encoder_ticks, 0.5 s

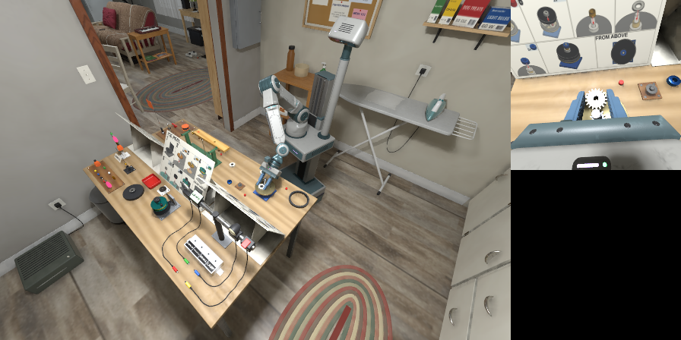R joints 1 42 48 117 59 -44 120, 577 310 907, 72 19 -67, 25 -97 0, 38. Torso joints 483. Base. Camera 1014 924 1811, -38 -58 -72, -84 55 -1
2059,2531,2598,3379,2723,1547,3410,38,483,0,0,2048

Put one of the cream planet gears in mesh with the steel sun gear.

2056,2547,2593,3381,2702,1538,3425,28,483,0,0,2048
